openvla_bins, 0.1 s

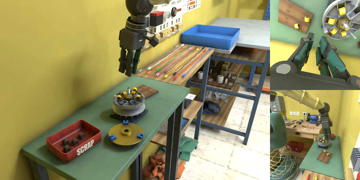R -25 -78 811, -17 81 55, -57 38 -73, 17. Camera 1294, -1 -89 -46

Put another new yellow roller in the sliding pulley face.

132 130 147 128 106 116 39
